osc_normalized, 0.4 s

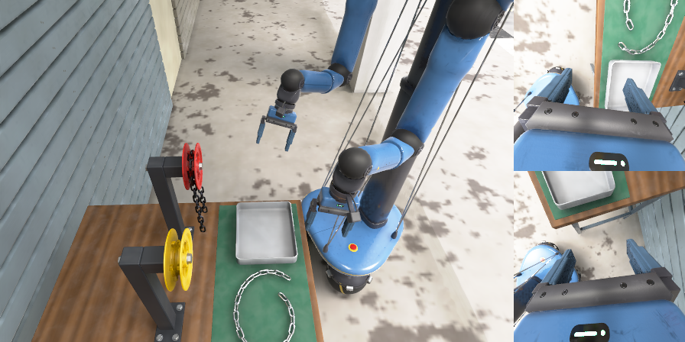R 494 3 181, 37 24 -89, 86 -44 24, 94. L 487 381 179, 21 8 -97, 89 -43 16, 94. Camera 842 795 930, -24 -65 -72, -94 34 0

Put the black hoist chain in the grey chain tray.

[0.001, 0.000, -0.002, 0.000, 0.000, 0.000, -1.00, 0.022, -0.028, 0.003, 0.008, -0.017, -0.028, -0.91]
